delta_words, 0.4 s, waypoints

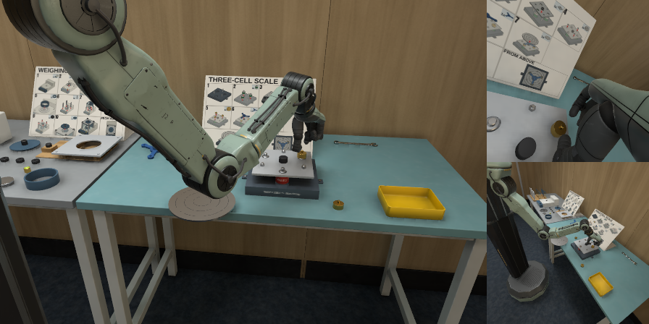R 194 448 1031, 2 100 3, 53 -4 84, 23, tips 22 27 129, 22 85 130, 8 52 89, -14 48 79. Base. Camera 1405, 0 44 90, 100 0 0

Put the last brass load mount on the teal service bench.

R right 13 up 1 tipaway 0t500499500i500501500m500500500r500500500 B500500500
